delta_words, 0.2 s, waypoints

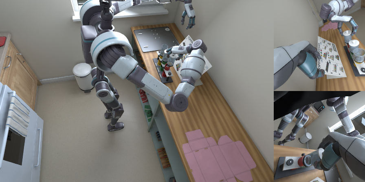R 362 897 967, -5 93 35, -94 -17 31, 51, tips 22 21 153, 29 91 155, 6 93 155. L 485 781 1257, 0 100 0, -55 0 84, 46, tips 22 -25 153, 30 -91 155, 6 -91 154. Base. Camera 2012, 6 83 56, 100 -7 0

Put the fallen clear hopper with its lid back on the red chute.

R left 8 down 10 away 8 ccw 5 close 15t501519496i499487498m501494499 L right 0 close 1t500500500 B500500500
